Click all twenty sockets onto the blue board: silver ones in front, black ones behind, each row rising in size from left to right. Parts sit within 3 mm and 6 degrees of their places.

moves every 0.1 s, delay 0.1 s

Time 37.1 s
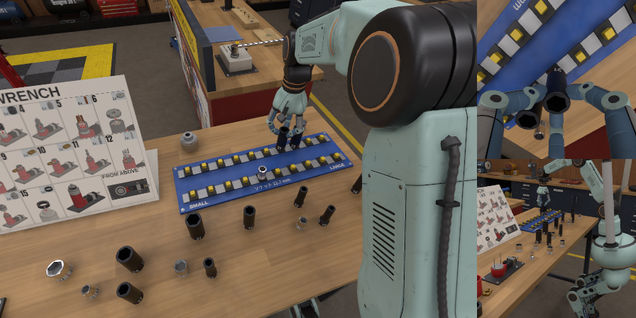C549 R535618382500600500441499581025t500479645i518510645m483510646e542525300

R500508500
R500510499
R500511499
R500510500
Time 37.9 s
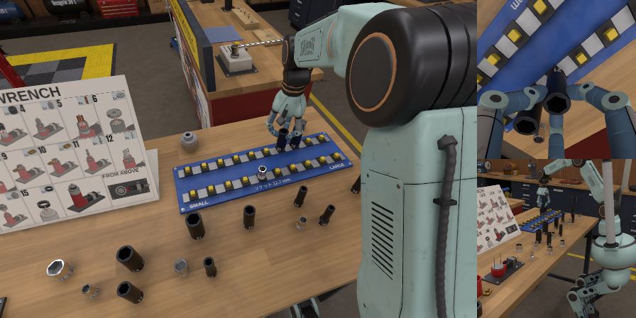C549 R535620382500600500441499581025t500480645i518511645m483510645e542526301

hold
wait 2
R500499500
R500497500
Ri472486482m526483482
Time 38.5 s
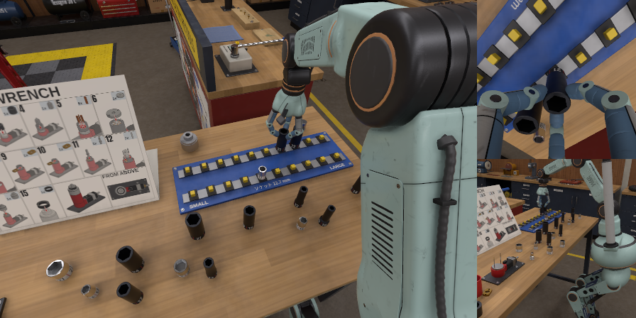C549 R535620382500600500441500581025t500480645i519510645m483510645e542526301

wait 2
R500498500t500512495i484492492m514491492
R500496500t500499500i500499500m501500500
R501488500t500498500i502501500m498501500
R499480497t500496500i503502500m497502500
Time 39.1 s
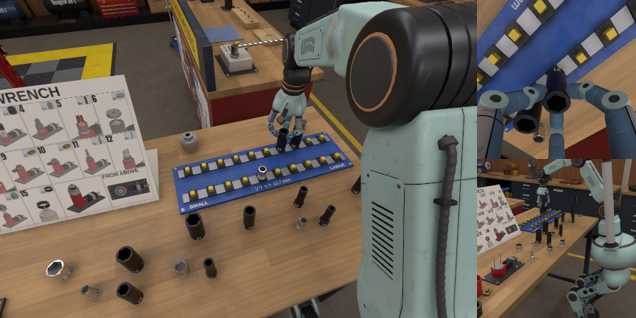C549 R535620382500600500441500581027t500479645i519510646m482510646e542526300

R492479482t500490500i509505500m490506500
R485484465t500490501i509506501m489506501
R480493454500499500500t500492501
R478501450
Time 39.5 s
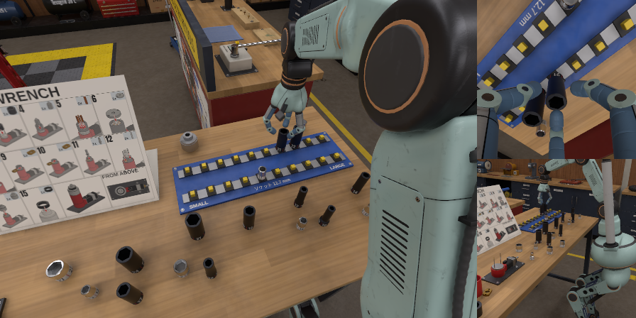C549 R532612374500600501441499581044t500470646i526514646m475515646e542520292

R478505450499499500500
R478506450499499500500t500499500
R478507451499498500500
R478507450
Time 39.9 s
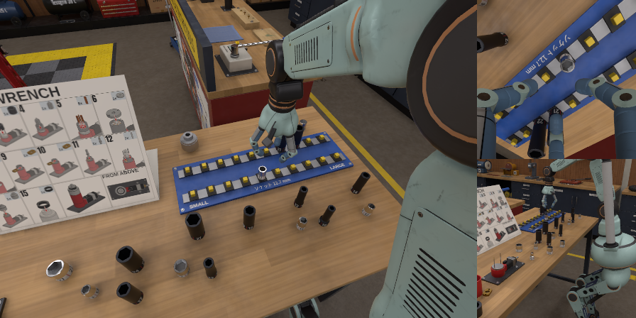C549 R523613353500600501439499579052t500466646i529517647m471517646e541512276

R478507450499499500500
R478507451499499500500
R480507455499499501500
R482506459
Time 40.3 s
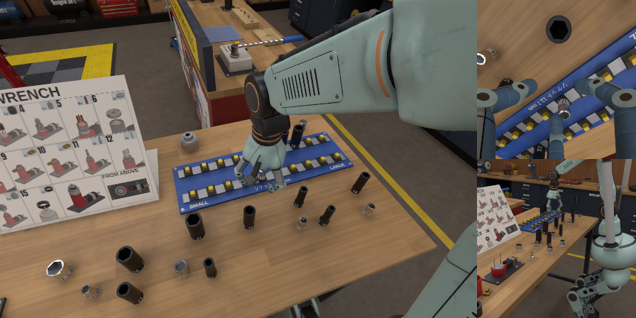C549 R513616331501600501438500578052t500466646i529517647m471517646e544508263

R486504469
R491503480
R495502490
hold
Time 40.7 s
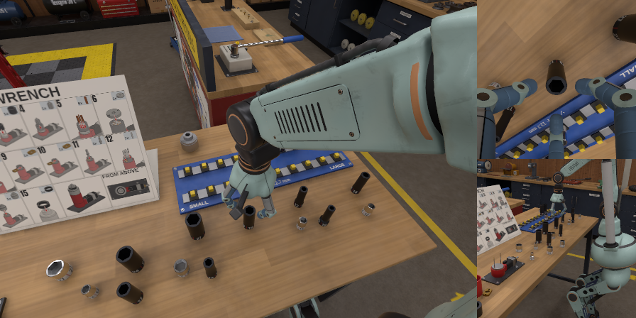C549 R507618317500600501437499578052t500466646i529517647m471517646e547507257

hold
hold
R500507501499508500500t500511500i490494500m510494500
R500515501499516500500
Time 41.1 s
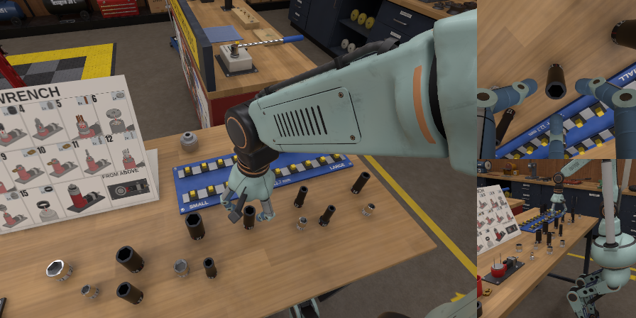C549 R507618316500600500437500578052t500466646i529517647m471517646e548507256

R500518501500517500500t500512500i489494500m511494500
R500515501500515500500t500503499i496498498m504498498
R500509500500509500500t500510496i487493494m513493494
R500504500t500503499i495497498m505498498
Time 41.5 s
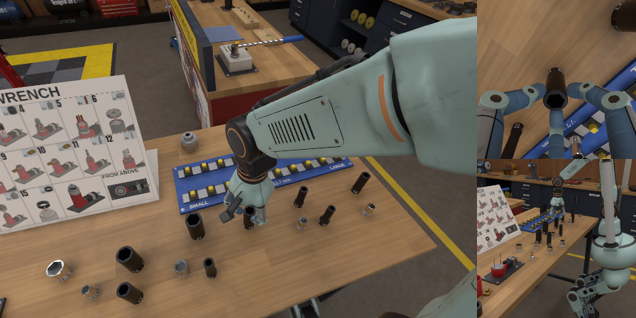C549 R507625317500600499457501590028t500478646i519511646m481511646e545507261

Rt500512496i486492494m514492494
Rt500519491i477486486m522487487
Rt500523488i473484482m526485483
hold
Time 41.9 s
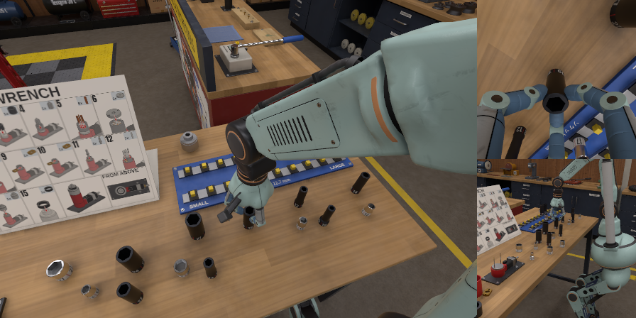C549 R507626317500600500459500591022t500480646i516509645m485509645e544508261

hold
R500491500
R501480501
R502467506500495500500
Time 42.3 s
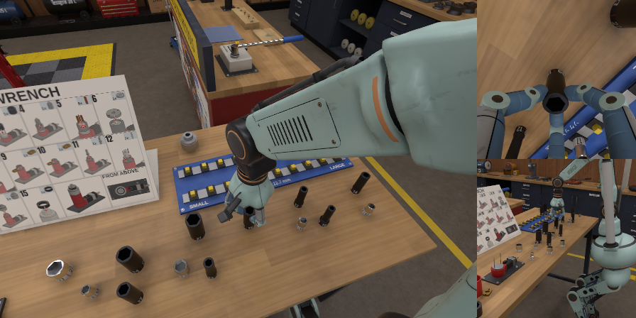C549 R507624317500600500459501591021t500480645i515509645m485509645e545507260

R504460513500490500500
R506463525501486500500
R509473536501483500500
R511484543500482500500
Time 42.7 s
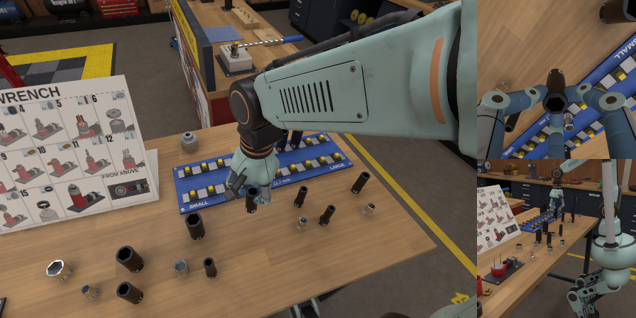C549 R508609323500600500447500585021t500480645i515509645m485509645e548506256

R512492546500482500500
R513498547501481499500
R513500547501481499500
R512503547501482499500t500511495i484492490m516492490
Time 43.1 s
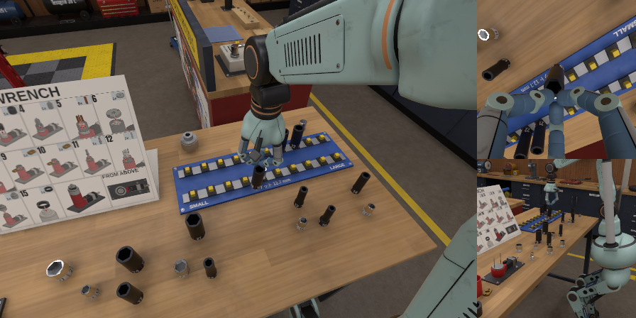C549 R513605342499600500426499567000t500492640i505502639m495502639e543509267

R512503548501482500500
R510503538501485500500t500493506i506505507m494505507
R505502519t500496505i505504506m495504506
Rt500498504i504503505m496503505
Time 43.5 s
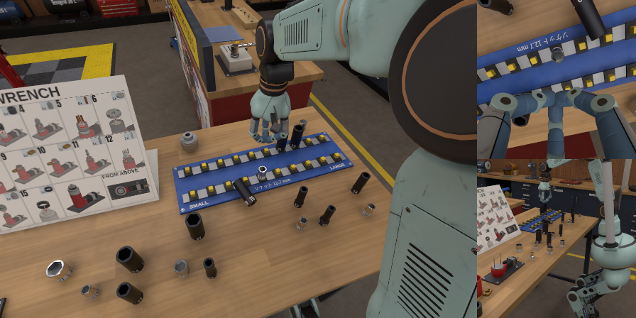C549 R519606361499600500411499546000t500491643i506502641m494502641e540514281

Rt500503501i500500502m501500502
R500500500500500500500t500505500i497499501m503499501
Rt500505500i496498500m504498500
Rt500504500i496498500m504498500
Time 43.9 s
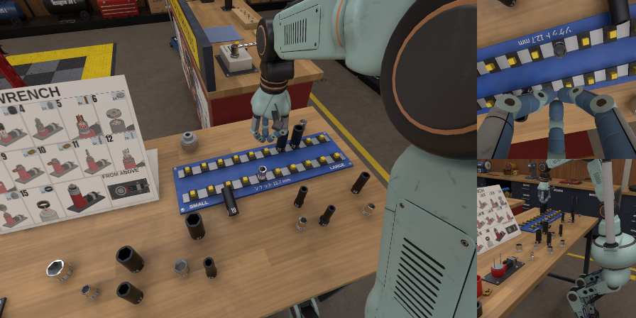C549 R519606362499600500411499545004t500490646i509505646m491505647e540515282

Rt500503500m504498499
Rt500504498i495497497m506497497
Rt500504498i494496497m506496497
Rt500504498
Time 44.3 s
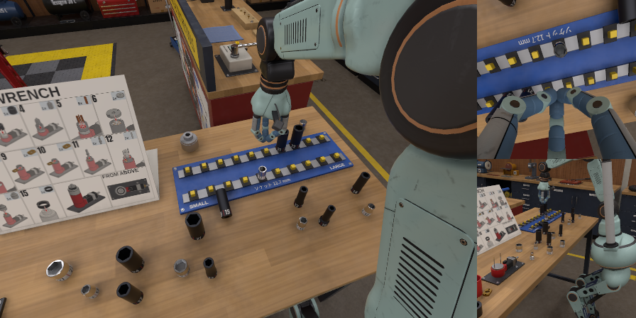C549 R519606362499600500411499545000t500493647i507504647m493504647e540515282

Rt500492499i507504500m493503500
hold
Rt500485503m494504500
Rt500478505i506504499m494504499
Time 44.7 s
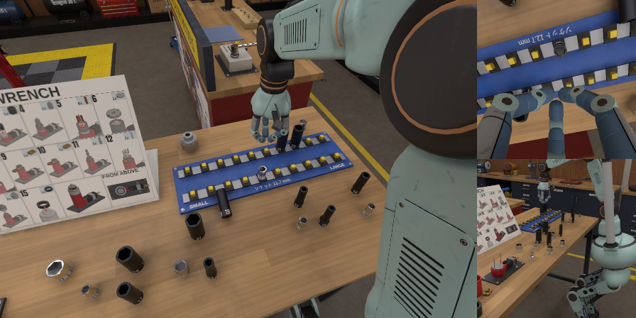C549 R519606362499600500411499545011t500486646i511506647m489506647e540515282

Rt500478505i506504499m494504499
Rt500478503i507504499m494504499
Rt500480500i508505500m492505500
Rt500481499i510505501m491505501
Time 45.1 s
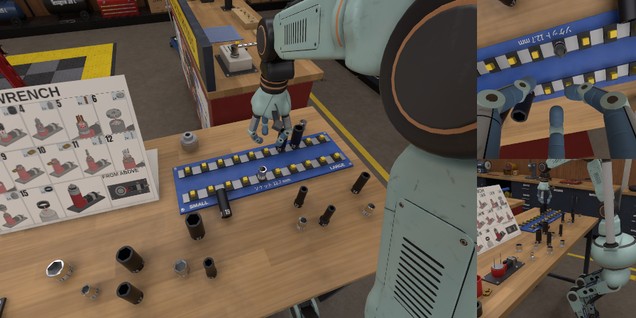C549 R519606362499600500411499545038t500460652i518511646m483510646e540515282

Rt500483498i509505501m491505501
Rt500482497
Rt500484496m496502500
hold
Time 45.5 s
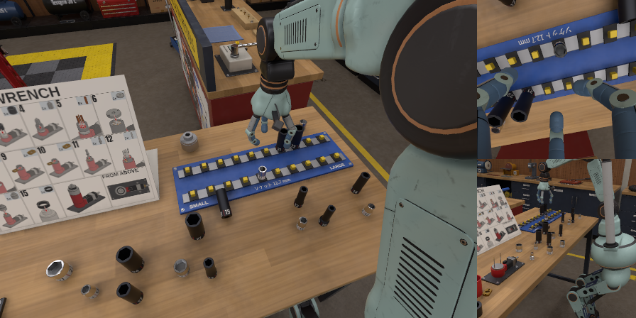C549 R519606362499600500411499545067t500438649i527516646m474515647e540515282

Rt500494498
R499501499
R494505493
R488509487500503500500
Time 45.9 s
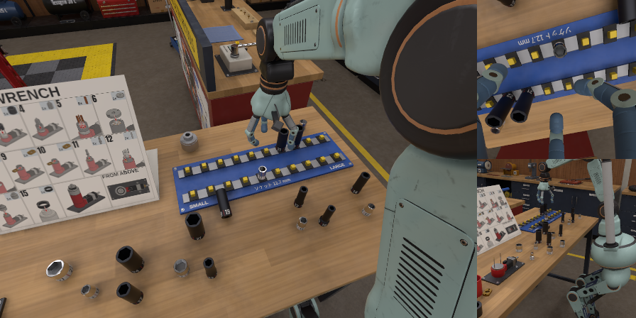C549 R518606362499600500411499545074t500429647i528516647m472516646e540515282

R484511484500510500500
R482512482500516500500
R482512482500518500500
R482511481499519500500
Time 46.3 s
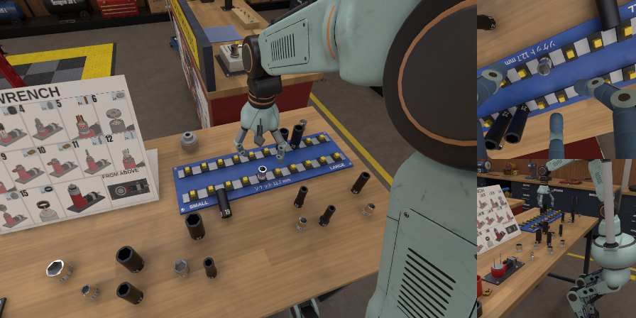C549 R511611355500600500420499559074t500429647i528516647m472516646e539514279

R482511481499519500500
R482512481500519500500
R482512481500519500500
R482512481500519501500
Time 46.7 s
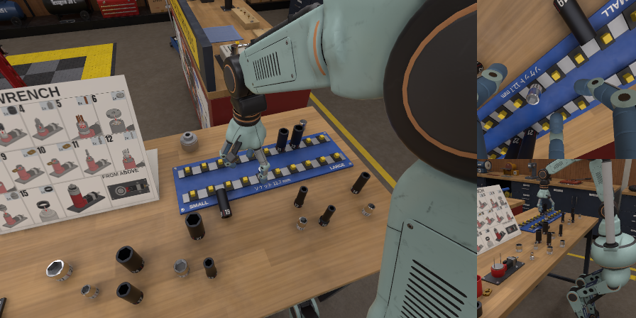C549 R504616347500600500440500580074t500429647i528516647m472516646e537513277

R482512482500519501500
R482512482499518501500
R481513480499515501500
R481513480500512500500
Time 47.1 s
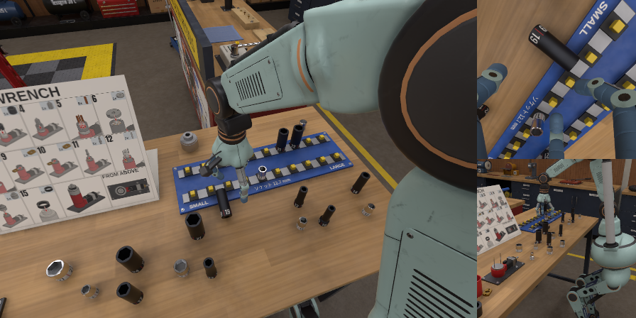C549 R496622338500600500464500593074t500429647i528516647m472516646e536513276

R484510483
R488507488
R494504494
hold
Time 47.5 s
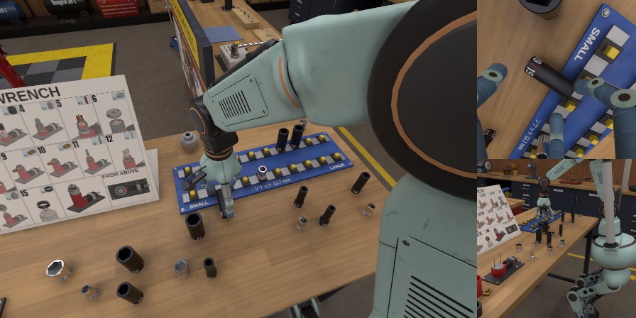C549 R489626332501600500471500596074t500429647i528516647m472516646e534513275

hold
R500501500
R500506500
R500512500500501500500
R500517500
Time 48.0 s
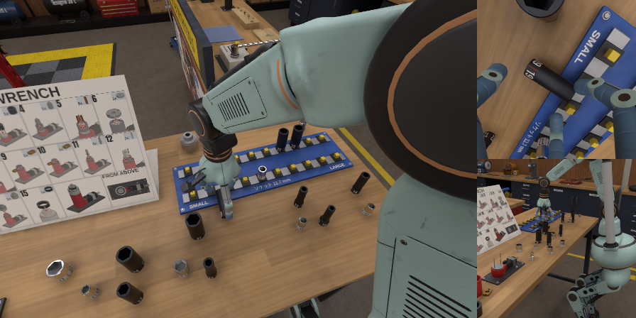C549 R489627332500600500471500596074t500429647i528516647m472516646e533513276

R500519500
R500517500500500501500
R500513500
R500507500
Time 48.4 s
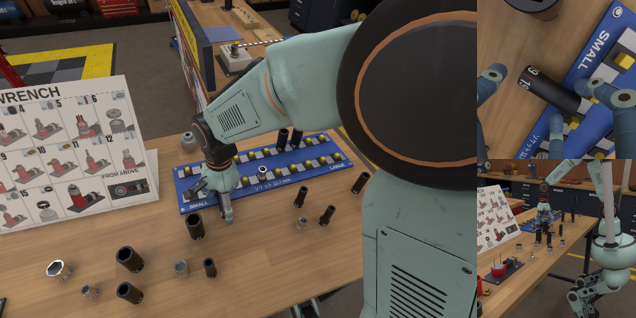C549 R489634332500600500472500596074t500429647i528516647m472516646e531515279

hold
hold
Ri492495500m508495500
Ri493496501m509495500
Ri490494499m510494499
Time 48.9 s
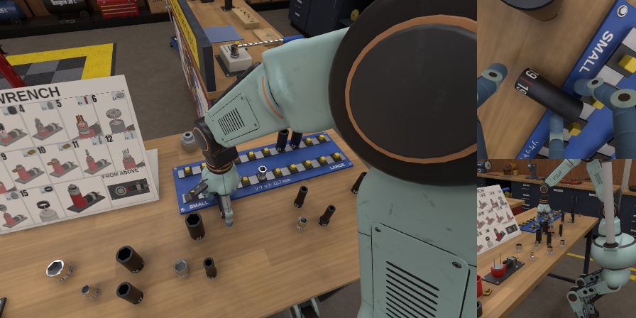C549 R489636332499600500472500596073t500429647i527516647m473515647e530516280

Ri489494497m511494497
Ri488493496m512494496
Ri487494495m512494496
Rm511496496
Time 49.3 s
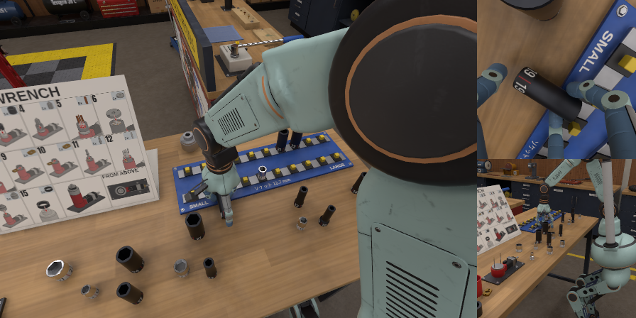C549 R489636332499600500472500596061t500429647i520510647m481509646e530516280

Ri488498496m511498496
hold
hold
R501496498
R502492495
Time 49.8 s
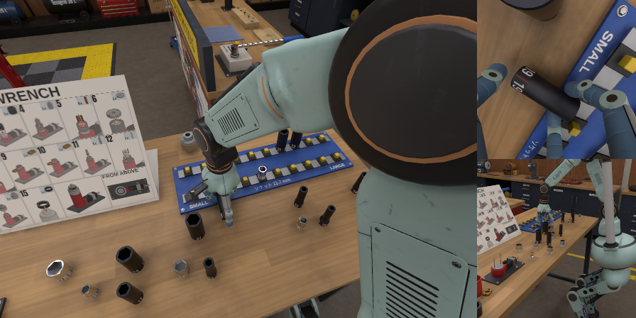C549 R489636332499600500472500596059t500429647i520508647m481507646e530516280

R502490494
R502490493499500499500
R502490492
R502491492
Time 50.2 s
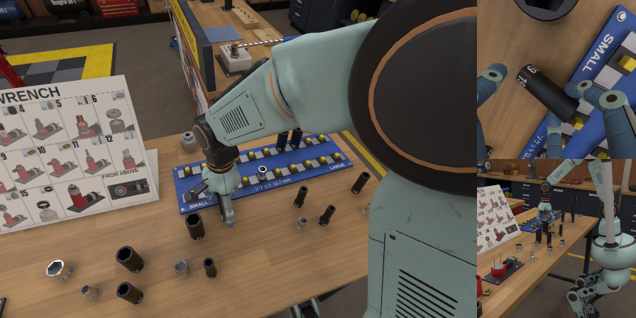C549 R490632329500600500472500596059t500429647i519508647m481507646e532514277

R503491491
R503492491
R503493491
R503494490
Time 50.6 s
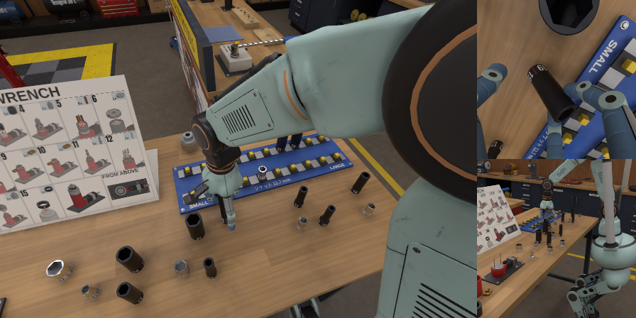C549 R491629326500600500472500596057t500429647i518508646m482507646e535512273

R503496489
R503497489i497499499m503499499
R503498489i498499499
R503498492
